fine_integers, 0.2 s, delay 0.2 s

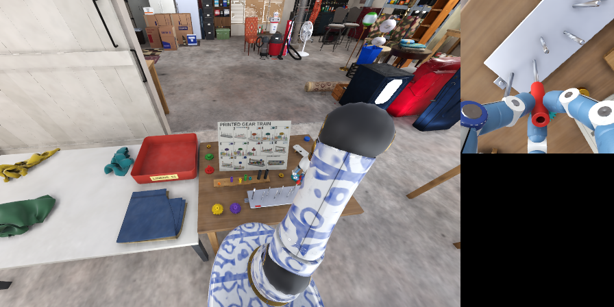R 391 -242 159, 4 3 -100, 96 28 5, 10, tips 0 -11 146, 12 8 146, -12 7 146. Base. Camera 19 142 779, 68 -8 -73, -11 -99 0
39060,-24239,15875,18708,24985,769,998,0,-1087,14574,1224,762,14597,-1182,687,14582,0,0,0

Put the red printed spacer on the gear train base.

39003,-24239,14914,18701,24988,766,0,0,-370,14223,146,299,14084,-159,145,14030,16,-11,1
